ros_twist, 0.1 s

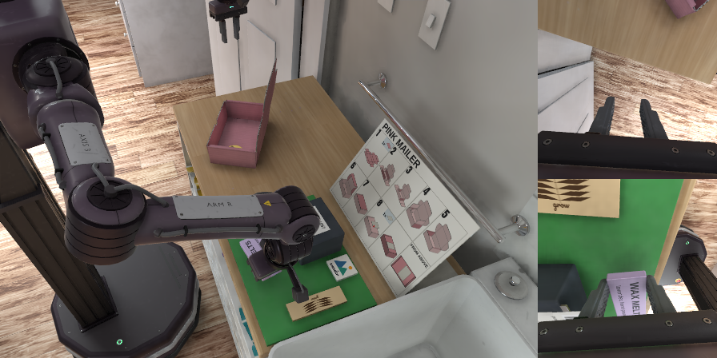R 317 -508 67, 1 34 -94, -100 3 0, 49. L 617 234 178, -1 -5 -100, -100 -3 2, 34. Base. Camera 68 -919 885, 35 58 -74, 86 -52 0

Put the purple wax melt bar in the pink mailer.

right_twist: {linear: {x: -0.106, y: 0.085, z: 0.137}, angular: {x: 0.00, y: 0.01, z: -0.26}}
right_gripper: {position: 0.039}
left_twist: {linear: {x: 0.007, y: -0.003, z: -0.004}, angular: {x: 0.00, y: 0.00, z: 0.00}}
left_gripper: {position: 0.034}
cmd_vel: {linear: {x: 0.000, y: 0.000}, angular: {z: 0.00}}
